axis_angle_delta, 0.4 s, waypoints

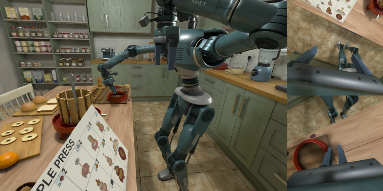R 466 -283 120, -39 15 -91, 35 94 0, 17. L 328 306 420, 0 0 -100, 0 -100 0, 110. Base. Camera 545 782 490, -27 -90 -35, -96 28 2

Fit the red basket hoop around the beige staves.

right position: -2.5 -5.4 -4.1; rotation: -0.02 -0.02 1.00 16.6
left position: 0.0 0.0 0.0
